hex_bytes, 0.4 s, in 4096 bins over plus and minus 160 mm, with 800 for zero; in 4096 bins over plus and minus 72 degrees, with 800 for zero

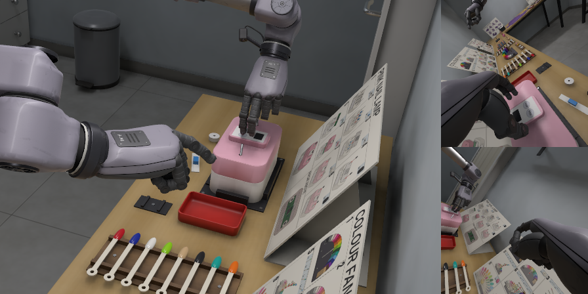R -17 467 634, 44 88 21, 79 -48 38, 0, tips 32 78 95, 26 110 122, 5 41 64, -11 37 59, -27 36 54. L 128 613 1093, 0 100 0, 30 0 95, 62, tips 15 -8 125, 24 -85 125, 5 -85 126, -11 -40 66, -27 -38 59. Base. Camera 759, 5 53 85, 100 -10 0

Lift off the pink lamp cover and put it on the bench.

800800800800800800FFF8008008008008008008008008008008008008008008008238058FD8008008075A7800800800800800800800800800800800800800800800800800800
